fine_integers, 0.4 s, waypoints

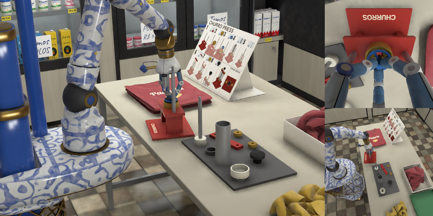R 434 161 146, 7 -1 -100, 67 74 4, 7, tips 0 -11 146, 11 6 146, -11 6 146. Camera -276 -1585 851, 33 87 -37, 93 -37 -4
43357,16134,14558,11075,28670,261,749,0,-1100,14587,1065,578,14602,-1066,575,14637

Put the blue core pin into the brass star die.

43380,16139,13623,11078,28658,283,0,0,-159,14110,-249,-142,13851,218,-104,13867
